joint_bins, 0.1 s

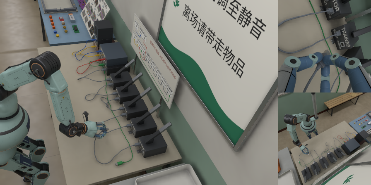R joints 46 36 122 -72 -56 79, 451 -247 90, 80 22 -56, 50 -75 43, 7, tips 0 -13 146, 4 2 142, -14 10 146. Torso joints 258. Base. Camera 129 -1200 1358, 34 64 -69, 93 -35 13

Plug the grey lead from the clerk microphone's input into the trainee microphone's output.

118 131 123 154 136 127 0 128 129 127 128 128 127 129 128 127 128 128 128 128
